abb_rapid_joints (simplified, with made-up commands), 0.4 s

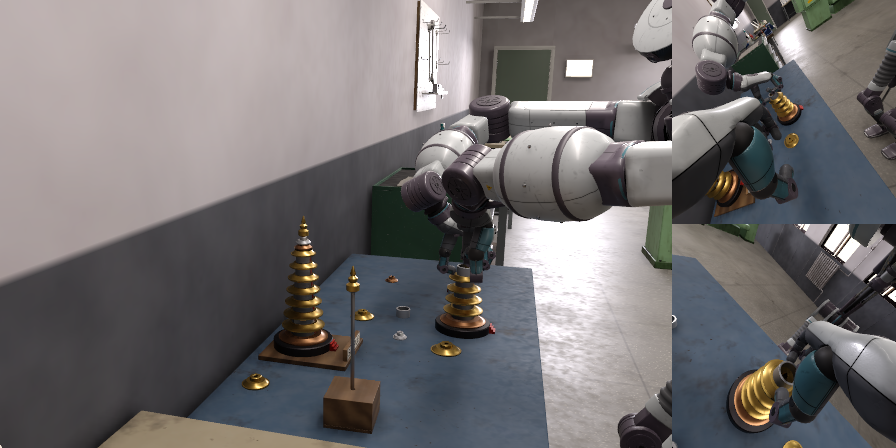R joints 114 21 -112 97 120 -94 -130, 543 -27 148, -3 -2 -100, -93 -37 4, 30, tips 24 23 133, 24 93 135, 9 55 92. L joints 111 83 -96 122 117 -58 -56, 505 310 243, 0 -3 -100, -11 99 -3, 31, tips 23 -23 135, 24 -94 137, 9 -54 93. Torso joints 481. Base. Camera 452 1531 603, 26 -94 -21, -96 -27 1
T_ROB_R: MoveAbsJ [114.3,21.1,-111.6,97.4,119.6,-93.6,-130.0], v10, fine, tool0;
T_ROB_R: g_MoveTo 30.3;
T_ROB_R: Set_thumb [24.3,23.1,133.3];
T_ROB_R: Set_index [24.4,93.1,135.4];
T_ROB_R: Set_middle [8.6,54.6,91.9];
T_ROB_L: MoveAbsJ [110.7,83.2,-96.3,122.0,116.6,-57.6,-55.8], v10, fine, tool0;
T_ROB_L: g_MoveTo 31.1;
T_ROB_L: Set_thumb [23.4,-22.7,135.5];
T_ROB_L: Set_index [23.9,-94.1,137.3];
T_ROB_L: Set_middle [8.6,-54.2,92.7];
Set_torso [480.8];
Set_base [0.0,0.0,0.0];

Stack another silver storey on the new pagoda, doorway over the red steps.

T_ROB_R: MoveAbsJ [113.7,25.5,-110.6,97.4,124.9,-85.3,-116.7], v50, fine, tool0;
T_ROB_R: Set_thumb [24.2,23.1,133.4];
T_ROB_R: Set_index [24.1,93.3,135.3];
T_ROB_R: Set_middle [8.7,54.2,92.8];
T_ROB_L: g_MoveTo 31.4;
T_ROB_L: Set_thumb [23.8,-22.2,135.6];
T_ROB_L: Set_index [24.0,-94.0,136.5];
T_ROB_L: Set_middle [8.6,-54.3,92.5];
Set_base [0.1,0.1,0.0];
